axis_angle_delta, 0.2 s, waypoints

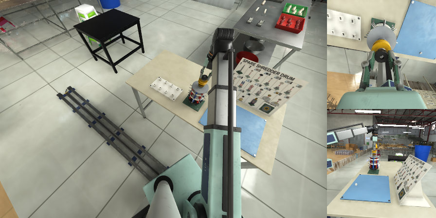R 481 525 287, -2 -1 -100, 58 -81 -1, 34. Base. Camera -10 226 783, 26 42 -87, 85 -53 0

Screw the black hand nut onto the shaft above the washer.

position: 0.0 0.0 -0.1; rotation: 0.66 -0.75 0.02 0.1; gripper: 0.0
base: 0.0 0.0 0.0
